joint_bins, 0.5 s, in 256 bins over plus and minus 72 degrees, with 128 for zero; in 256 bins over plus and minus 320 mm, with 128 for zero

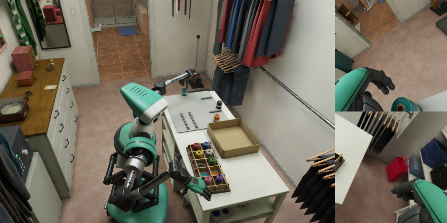R joints -62 76 118 108 97 -95 6, 378 -491 284, 0 0 -100, 100 0 0, 96, tips 15 -12 123, 21 106 124, 4 106 125, -13 107 122, -28 104 102. L joints 116 78 -97 43 52 -89 79, 381 811 108, 0 -1 -100, 43 -90 1, 60, tips 15 -9 124, 24 -84 125, 7 -84 125, -10 -40 66, -21 -39 59. Torso joints 167. Base. Camera 254 -1175 1293, -1 80 -60, 100 2 0

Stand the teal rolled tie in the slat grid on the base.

128 128 128 128 128 128 128 255 128 128 128 128 128 128 128 128 128 128 128 128 128 128 128 125 129 128 130 129 130 131 158 128 128 128 128 128 128 128 128 128 128 128 128 128 128 128 128 128 128 128
